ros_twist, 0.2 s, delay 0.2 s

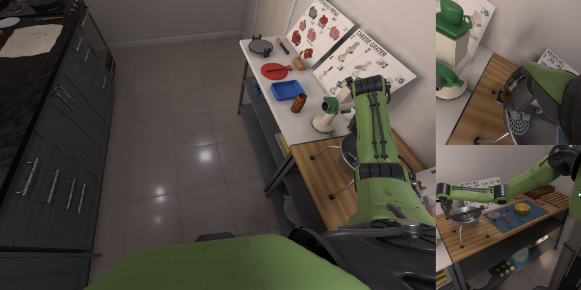R 497 -596 1074, 0 0 -100, -7 -100 0, 16, tips 8 25 125, 24 67 126, 7 45 69, -11 42 62. Base. Camera 118 -8 1633, 52 -5 -85, -10 -99 0

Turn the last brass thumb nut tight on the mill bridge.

twist: {linear: {x: 0.000, y: 0.000, z: 0.000}, angular: {x: 0.00, y: 0.00, z: 0.00}}
gripper: {position: 0.000}
thumb: {thumb_x: 0.033, thumb_y: 0.032, thumb_z: 0.000}
index: {index_x: -0.026, index_y: -0.037, index_z: -0.006}
middle: {middle_x: 0.000, middle_y: 0.000, middle_z: 0.000}
ring: {ring_x: 0.000, ring_y: 0.000, ring_z: 0.000}
cmd_vel: {linear: {x: 0.000, y: 0.000}, angular: {z: 0.00}}
